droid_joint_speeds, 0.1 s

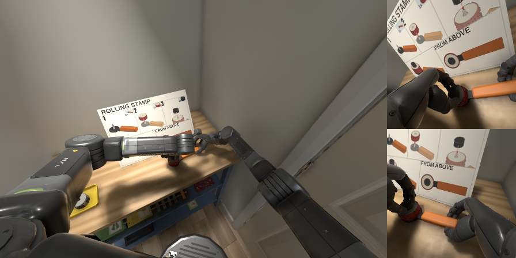R joints 52 -4 -53 33 85 -50 -22, 535 110 19, -37 43 -83, 76 65 0, 23, tips 15 28 124, 23 65 125, 6 66 125, -11 43 56, -22 42 50. L joints 58 34 -85 100 33 -106 128, 446 206 51, 0 0 -100, -46 -89 0, 20, tips 16 -30 124, 24 -65 125, 6 -65 125, -10 -40 64, -21 -40 58. Torso joints 387. Base. Camera 72 19 661, 68 15 -71, 22 -98 0

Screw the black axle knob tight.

[0.00, 0.00, 0.00, 0.01, 0.00, 0.00, 0.00, 0.93, 0.000, 0.000, 0.000, 0.000, 0.000, 0.000, 0.000, 0.000, 0.000, 0.000, 0.000, 0.000, 0.000, 0.000, 0.000, 0.20, 0.57, -0.43, 0.52, -0.39, 1.22, -1.29, 0.95, -0.002, 0.014, 0.011, 0.000, 0.000, 0.000, 0.000, 0.000, 0.000, 0.000, -0.001, -0.012, 0.000, 0.000, 0.000, -0.001, 0.000, 0.000, 0.00]
